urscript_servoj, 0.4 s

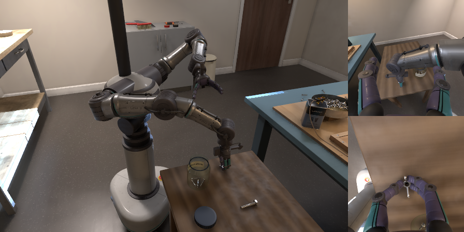R joints 104 -18 3 41 3 -60 61, 453 -42 668, 4 4 -100, 71 -71 0, 6, tips 0 -9 96, 8 6 97, -8 11 97. L joints 140 42 60 126 50 18 -22, 352 2 934, 59 -74 -32, -81 -56 -18, 83, tips 0 50 96, 8 -49 97, -8 -49 97. Torso joints 107. Camera 605 -685 1293, -42 74 -53, 87 49 -2
servoj([1.8142, -0.3102, 0.0451, 0.7090, 0.0594, -1.0454, 1.0715]) # right
rq_move(236) # right
set_thumb([0.000, -0.009, 0.096]) # right
set_index([0.008, 0.006, 0.097]) # right
set_middle([-0.008, 0.011, 0.097]) # right
servoj([2.4423, 0.7248, 1.0403, 2.1936, 0.8684, 0.3196, -0.3903]) # left
rq_move(0) # left
set_thumb([0.000, 0.050, 0.096]) # left
set_index([0.008, -0.049, 0.097]) # left
set_middle([-0.008, -0.049, 0.097]) # left
set_torso([0.107])

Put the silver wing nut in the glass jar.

servoj([2.0600, -0.2810, 0.0633, 0.8869, 0.0987, -1.1226, 1.1154]) # right
rq_move(255) # right
set_thumb([0.000, 0.004, 0.090]) # right
set_index([0.008, -0.005, 0.093]) # right
set_middle([-0.008, 0.002, 0.094]) # right
